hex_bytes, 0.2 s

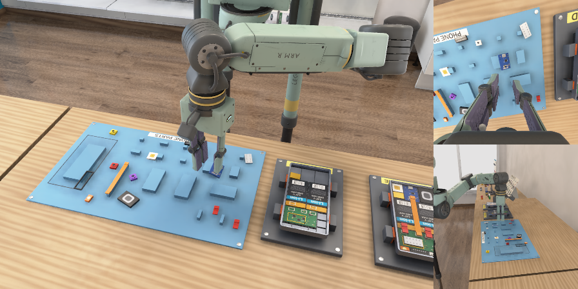R -16 503 528, 0 100 0, 88 0 -47, 28. Camera 1433, 0 66 75, 100 0 0

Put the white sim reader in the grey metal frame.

8016987FC8027F9BB5C4E
